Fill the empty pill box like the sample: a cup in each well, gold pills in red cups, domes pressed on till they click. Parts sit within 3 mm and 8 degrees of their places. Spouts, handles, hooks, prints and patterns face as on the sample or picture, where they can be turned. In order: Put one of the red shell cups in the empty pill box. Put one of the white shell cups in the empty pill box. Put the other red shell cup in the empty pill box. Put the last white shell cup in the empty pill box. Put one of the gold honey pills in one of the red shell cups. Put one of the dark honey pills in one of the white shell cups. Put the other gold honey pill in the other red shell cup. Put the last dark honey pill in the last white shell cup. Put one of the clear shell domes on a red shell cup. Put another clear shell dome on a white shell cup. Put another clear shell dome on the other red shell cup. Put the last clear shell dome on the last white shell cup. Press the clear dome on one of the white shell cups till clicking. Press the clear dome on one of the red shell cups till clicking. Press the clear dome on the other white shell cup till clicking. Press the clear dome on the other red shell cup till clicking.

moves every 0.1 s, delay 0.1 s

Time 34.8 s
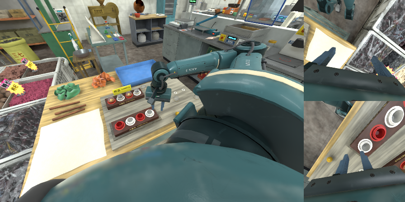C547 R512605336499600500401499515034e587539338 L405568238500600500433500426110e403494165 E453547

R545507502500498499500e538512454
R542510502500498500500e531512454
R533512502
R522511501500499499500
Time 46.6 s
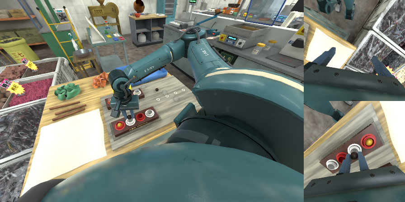C547 R474607323500600500400500491023e540533354 L405569238500600500433500426110e403495165 E453547

R500512500
R500509500
R500506500
R500503500500500500508
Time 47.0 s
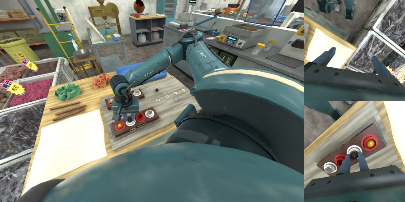C547 R474611323500600500400500491023e539535355 L405569238500600500433500426110e403494166 E453547

R500501500
hold
hold
R500498501
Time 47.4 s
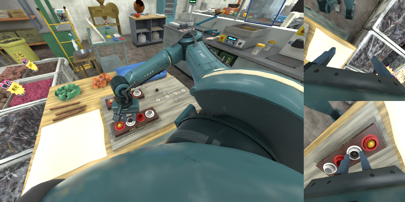C547 R474612323500600500400500491031e539535355 L405569238500600500433500426110e403494166 E453547

R499490503
R497482508
R491479522500501500500
R485480536500501500503
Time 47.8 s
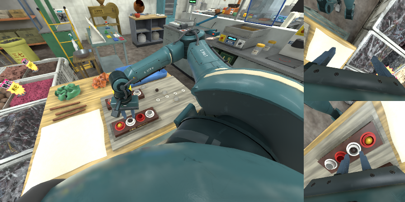C547 R473607326500600500400500491031e540534355 L405569238500600500433500426110e403494166 E453547

R482485544500502500500
R481489547501503500500
R481493548501503500500e489497500
R481495548500502500500e486498500
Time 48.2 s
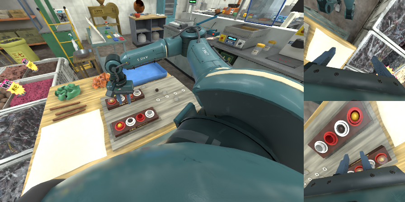C547 R465600345500600500400500495034e539532354 L405569238500600500433500426110e403494166 E453547

R481497548500502500500e482498499
R481499548501503500500
R480500549501503500500
R481502548501503500500
